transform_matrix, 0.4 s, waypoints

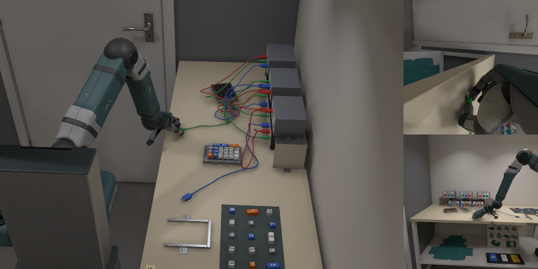R 610 -258 2, 26 -68 -69, 93 36 0, 1, tips 17 33 106, 19 55 107, 6 44 72. Base. Camera -987 -426 1184, 80 5 -60, 6 -100 0
matrix: -0.247 0.935 0.256 0.610 0.644 0.356 -0.677 -0.258 -0.724 -0.003 -0.690 0.002; gripper: 0.001; thumb: 0.017 0.033 0.106; index: 0.019 0.055 0.107; middle: 0.006 0.044 0.072
base: 0.000 0.000 0.000

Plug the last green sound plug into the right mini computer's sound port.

matrix: -0.198 0.970 0.143 0.608 0.785 0.244 -0.569 -0.258 -0.587 0.000 -0.810 -0.003; gripper: 0.000; thumb: 0.018 0.035 0.105; index: 0.019 0.052 0.106; middle: 0.006 0.044 0.068
